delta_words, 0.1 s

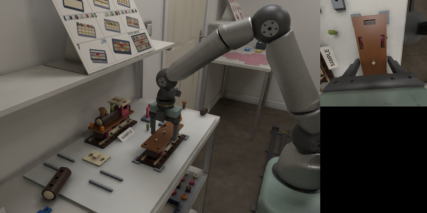R 36 515 843, 0 100 -1, 89 0 -46, 83. Base. Camera 591, 2 43 90, 100 -4 0

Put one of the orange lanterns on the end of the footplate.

R up 5
